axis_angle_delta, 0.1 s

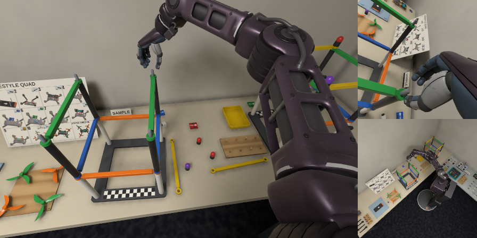R 631 -150 1183, -1 0 -100, 62 78 -1, 27, tips 12 20 105, 18 59 105, 4 59 106, -11 60 102, -24 61 91. Base. Head -23 47. Camera 125 -33 1480, 63 -26 -73, -39 -92 0

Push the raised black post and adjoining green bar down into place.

position: 0.0 -0.1 -2.1; rotation: 0.67 -0.74 0.08 0.1; gripper: 2.7; thumb: 0.0 0.0 0.0; index: 0.0 0.0 0.0; middle: 0.0 0.0 0.0; ring: 0.0 0.0 0.0; little: 0.0 0.0 0.0
base: 0.0 0.0 0.0
head: 0.0 0.1
